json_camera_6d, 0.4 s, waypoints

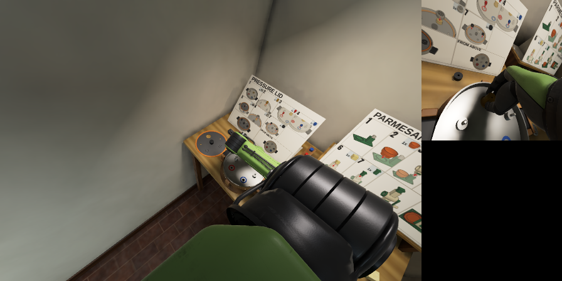R 199 95 791, 1 58 82, 99 -14 8, 17, tips 15 30 124, 24 61 126, 6 62 125, -10 44 55. Base. Head -37 54. Camera 772, 0 -58 -81
{"arm": {"position": [0.199, 0.095, 0.791], "rotation": [-0.162, -0.806, 0.570, 0.987, -0.139, 0.083], "gripper": 0.017, "thumb": [0.015, 0.030, 0.124], "index": [0.024, 0.061, 0.126], "middle": [0.006, 0.062, 0.125], "ring": [-0.010, 0.044, 0.055]}, "base": [0.000, 0.000, 0.000], "head": [-0.650, 0.950]}

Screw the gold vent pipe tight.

{"arm": {"position": [0.200, 0.094, 0.792], "rotation": [-0.332, -0.766, 0.550, 0.943, -0.272, 0.190], "gripper": 0.019, "thumb": [0.014, 0.029, 0.124], "index": [0.024, 0.063, 0.126], "middle": [0.006, 0.064, 0.125], "ring": [-0.010, 0.044, 0.055]}, "base": [0.000, 0.000, 0.000], "head": [-0.650, 0.949]}
